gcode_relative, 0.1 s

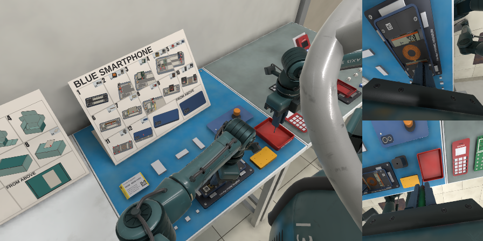R 286 -365 927, 0 0 -100, -25 -97 0, 12. L 351 -130 839, 18 18 -97, -72 70 0, 4. Base. Camera 151 191 1525, 46 -48 -75, -77 -64 -7

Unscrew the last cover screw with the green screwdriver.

T1 G91 G1 X0.0 Y0.0 Z0.0 A0.0 B0.0 C0.0 S0.0
T2 G91 G1 X0.0 Y0.0 Z1.0 A0.0 B0.0 C0.0 S6.0
